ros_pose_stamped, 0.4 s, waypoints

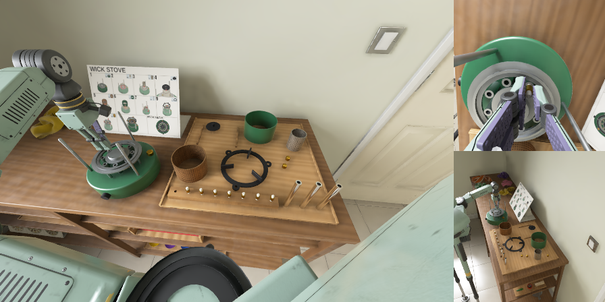R 775 148 133, 0 0 -100, 91 -40 0, 10. Base. Head -28 46. Camera 227 -38 507, 61 -33 -72, -47 -88 0
pose: {position: {x: 0.7748, y: 0.1481, z: 0.1331}, orientation: {x: 0.838, y: 0.546, z: 0.000, w: 0.001}}
gripper: {position: 0.0099}
base: {forward: 0.0000, left: 0.0000, turn_left: 0.000}
head: {pan: -0.488, tilt: 0.804}

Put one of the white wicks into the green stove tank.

pose: {position: {x: 0.7747, y: 0.1481, z: 0.1310}, orientation: {x: 0.838, y: 0.546, z: 0.000, w: 0.001}}
gripper: {position: 0.0200}
base: {forward: -0.0002, left: 0.0000, turn_left: 0.000}
